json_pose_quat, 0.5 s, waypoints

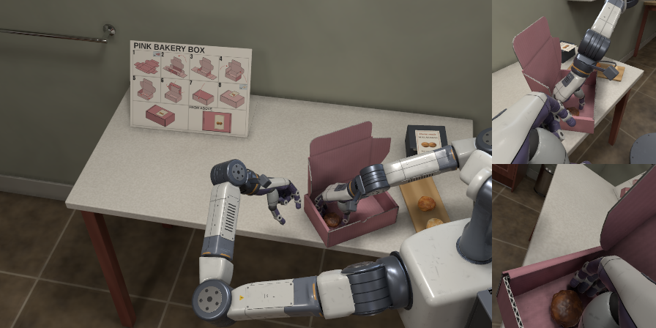R 519 136 28, -5 5 -100, 71 71 0, 58, tips 15 10 124, 21 83 126, 4 83 125, -12 83 122, -28 85 109. L 436 289 196, -40 -30 -87, -60 80 0, 34, tips 15 -13 124, 15 -80 125, 7 -43 74, -10 -40 66, -21 -39 59. Camera -640 586 1540, 69 -12 -72, -22 -97 -5
{"right": {"position": [0.519, 0.136, 0.028], "rotation": [0.031, -0.382, -0.924, -0.013], "gripper": 0.058, "thumb": [0.015, 0.010, 0.124], "index": [0.021, 0.083, 0.126], "middle": [0.004, 0.083, 0.125], "ring": [-0.012, 0.083, 0.122], "little": [-0.028, 0.085, 0.109]}, "left": {"position": [0.436, 0.289, 0.196], "rotation": [0.246, 0.303, -0.917, 0.081], "gripper": 0.034, "thumb": [0.015, -0.013, 0.124], "index": [0.015, -0.080, 0.125], "middle": [0.007, -0.043, 0.074], "ring": [-0.010, -0.040, 0.066], "little": [-0.021, -0.039, 0.059]}}

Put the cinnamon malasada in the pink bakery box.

{"right": {"position": [0.520, 0.083, 0.108], "rotation": [0.030, -0.382, -0.924, -0.013], "ring": [-0.012, 0.084, 0.122], "little": [-0.027, 0.085, 0.109]}, "left": {"little": [-0.022, -0.039, 0.059]}}
